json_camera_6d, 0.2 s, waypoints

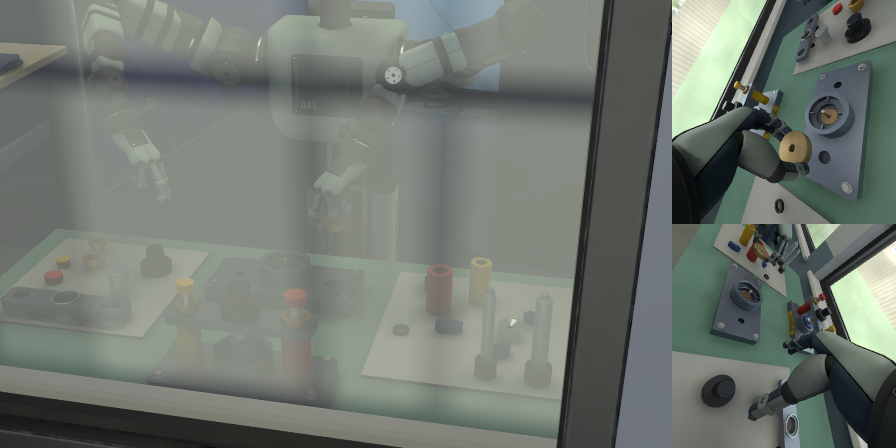R -336 -60 1749, 1 91 42, 65 32 -69, 81, tips 13 -11 103, 20 89 104, 5 90 105, -8 34 55. L -9 -7 1699, 1 91 42, 76 -28 58, 41, tips 13 -10 104, 20 -64 105, 5 -63 105, -8 -36 47. Base. Camera 844, -1 -91 -42
{"right": {"position": [-0.336, -0.060, 1.749], "rotation": [0.763, -0.275, 0.585, 0.647, 0.317, -0.694], "gripper": 0.081, "thumb": [0.013, -0.011, 0.103], "index": [0.020, 0.089, 0.104], "middle": [0.005, 0.090, 0.105], "ring": [-0.008, 0.034, 0.055]}, "left": {"position": [-0.009, -0.007, 1.699], "rotation": [-0.650, -0.313, 0.693, 0.760, -0.284, 0.585], "gripper": 0.041, "thumb": [0.013, -0.010, 0.104], "index": [0.020, -0.064, 0.105], "middle": [0.005, -0.063, 0.105], "ring": [-0.008, -0.036, 0.047]}, "base": [0.000, 0.000, 0.000]}

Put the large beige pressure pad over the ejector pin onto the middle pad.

{"right": {"position": [-0.336, -0.060, 1.750], "rotation": [0.763, -0.276, 0.585, 0.647, 0.316, -0.694], "gripper": 0.081, "thumb": [0.013, -0.010, 0.103], "index": [0.020, 0.089, 0.104], "middle": [0.005, 0.090, 0.105], "ring": [-0.008, 0.034, 0.055]}, "left": {"position": [-0.056, 0.009, 1.712], "rotation": [-0.609, -0.331, 0.721, 0.793, -0.262, 0.550], "gripper": 0.027, "thumb": [0.014, -0.025, 0.102], "index": [0.019, -0.056, 0.104], "middle": [0.005, -0.056, 0.103], "ring": [-0.008, -0.036, 0.047]}, "base": [0.000, 0.000, 0.000]}
